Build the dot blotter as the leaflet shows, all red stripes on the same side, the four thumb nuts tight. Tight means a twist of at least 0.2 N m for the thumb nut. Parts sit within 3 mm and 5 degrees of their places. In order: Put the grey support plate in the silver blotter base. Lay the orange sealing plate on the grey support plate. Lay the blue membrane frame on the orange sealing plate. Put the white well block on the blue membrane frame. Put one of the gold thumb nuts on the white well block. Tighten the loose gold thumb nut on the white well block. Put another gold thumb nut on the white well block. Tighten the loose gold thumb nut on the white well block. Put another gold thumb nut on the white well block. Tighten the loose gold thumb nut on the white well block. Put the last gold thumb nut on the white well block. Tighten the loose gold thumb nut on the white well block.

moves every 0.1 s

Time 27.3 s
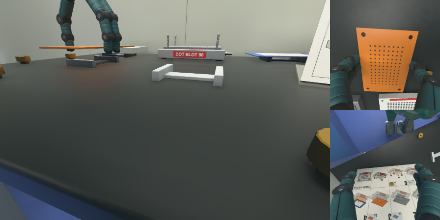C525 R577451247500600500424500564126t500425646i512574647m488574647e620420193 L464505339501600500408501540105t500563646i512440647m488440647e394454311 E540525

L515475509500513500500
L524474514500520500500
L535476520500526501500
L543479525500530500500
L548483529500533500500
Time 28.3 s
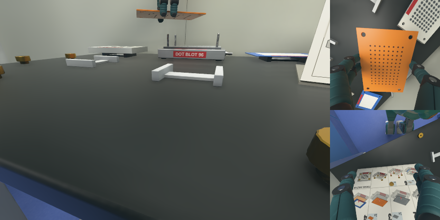C525 R577451247500600500424500564126t500425646i512574647m488574647e620420193 L506488365500600499489501599105t500563646i512440647m488440647e436437340 E540525

L542513529501530499500
L535513524501525500500
L524511517501517500500
L513508511501510499500
L505504505501505499500
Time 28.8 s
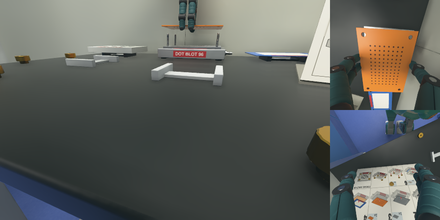C525 R577451247500600500424500564126t500425646i512574647m488574647e620420193 L523494376500600499529500596105t500563646i512440647m488440647e454439345 E540525

hold
L500500500
hold
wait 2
L500502500
L501504500500500499500
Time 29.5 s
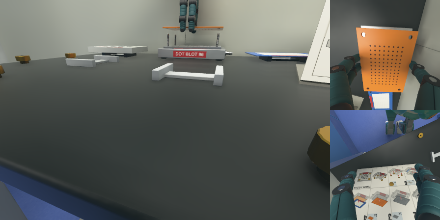C525 R577451247500600500424500564126t500425646i512574647m488574647e620420193 L523494377500600500531500595105t500563646i512440647m488440647e455439345 E540525

L501505500
L500505500500500499500
L500505500
L500505500
L500505499
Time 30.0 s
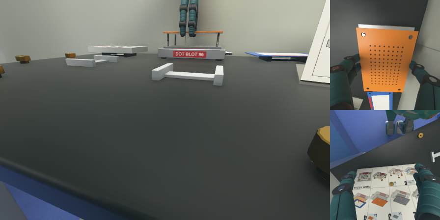C525 R577451247500600500424500564126t500425646i512574647m488574647e620420193 L523497377502600500531499595105t500563646i512440647m488440647e454440345 E540525

L500505500
L500505500
L500505500
L500505500
L500505500
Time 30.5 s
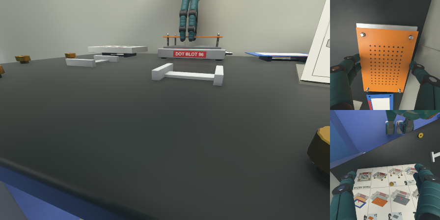C525 R577451247500600500424500564126t500425646i512574647m488574647e620420193 L523500376502600500531500595105t500563646i512440647m488440647e454441346 E540525

L500505500
L500505500
L500505500
L500506500
L500505500
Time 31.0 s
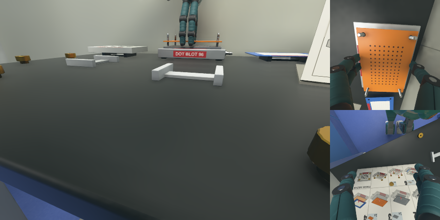C525 R577451247500600500424500564126t500425646i512574647m488574647e620420193 L523503377502600500531499595105t500563646i512440647m488440647e454442346 E540525

L500504500
L500503500t500493501i500507500m500505500
Lt500498500i500502500m500502500
Lt500501500i500499500m500499500
Lt500502500i500498500m500498500
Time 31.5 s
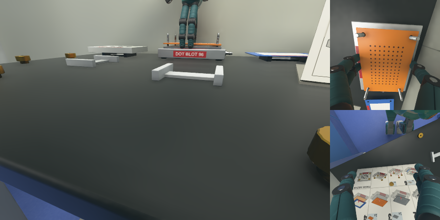C525 R577451247500600500424500564126t500425646i512574647m488574647e620420193 L523504377502600500531500595107t500564646i512440647m488440647e454443346 E540525

Lt500503500i500496500m500496500
Lt500504500i500496500m500496500
Li500495500m500496500
Lm500497500
hold
Li500499500m500499500
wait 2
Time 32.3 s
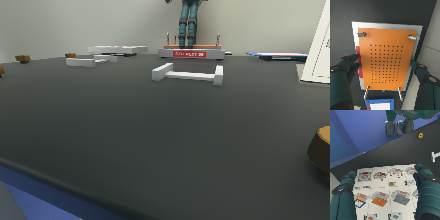C525 R577451247500600500424500564126t500425646i512574647m488574647e620420193 L523504377502600500531499595119t500569646i512433647m488433647e454443346 E540525

hold
L500497500t500506500i500493500m500493500
L500493500
L500488500i500495500e501492498
L500483499
L502479498
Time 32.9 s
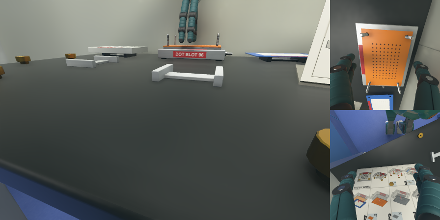C525 R577451247500600500424500564126t500425646i512574647m488574647e620420193 L523500376502600500531499595126t500575646i512426647m488426647e454441345 E540525

L504476495
L511476486500499500500
L519480476500498501500
L531485468500498501500
L541492465500498500500
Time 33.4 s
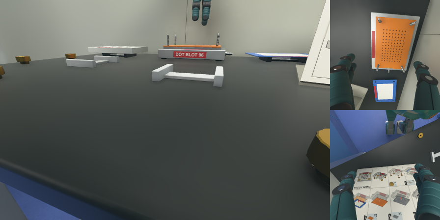C525 R577451247500600500424500564126t500425646i512574647m488574647e620420193 L532488367501600500529500596126t500575646i512426647m488426647e460436344 E540525

L550501469500497500500e543494496
L557508475500497501500e553497493
L560513484500497501500
L562516491499497500500
L557516497
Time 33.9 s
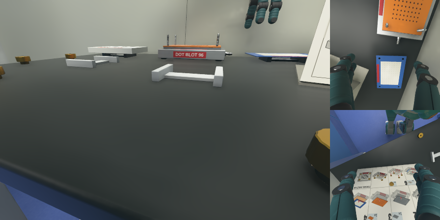C525 R577451247500600500424500564126t500425646i512574647m488574647e620420193 L562493355500600499523501597126t500575646i512426647m488426647e489437340 E540525

L549513499500498500500
L535510501
L521506501501499499500
L510502502
hold
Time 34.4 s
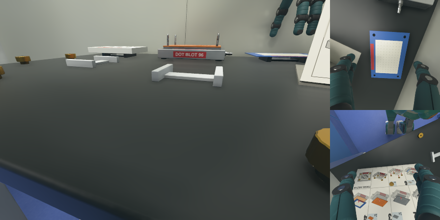C525 R577451247500600500424500564126t500425646i512574647m488574647e620420193 L579497355500600500521501598126t500575646i512426647m488426647e508443332 E540525

hold
hold
hold
L500505501t500496500i500504500m500504500
L500511502t500497501i500503501m500503501
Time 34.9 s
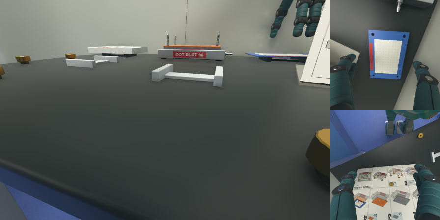C525 R577451247500600500424500564126t500425646i512574647m488574647e620420193 L579498355500600500521500598126t500574646i512427647m488427647e508443332 E540525

L500519502t500497500i500503500m500502500
L501524503t500498500i500502500m500501500
L501524502t500494502i500505501m500504501
L501520501t500499500i500500499m500499500
L500513500t500496501i500503501m500503501
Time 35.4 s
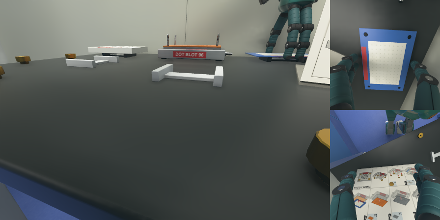C525 R577451247500600500424500564126t500425646i512574647m488574647e620420193 L580510356500600500521500598121t500568647i512432647m488430648e508449334 E540525

L500507500t500503498i500498499m500499499
hold
hold
Lt500496500i500503500m500502500
Lt500487500i500512500m500511500
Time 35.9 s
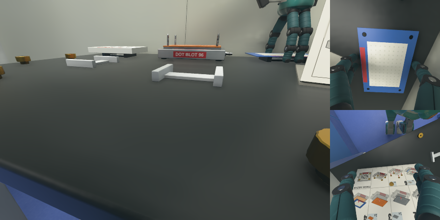C525 R577451247500600500424500564126t500425646i512574647m488574647e620420193 L580511356500600500521500598119t500568646i512433647m488432647e508450334 E540525

Li500512500
Lt500491500i500511500m500510500
Lt500501501i500500501m500498500
Lt500499502i500502501m500500501
Lt500493502i500505501m500503501
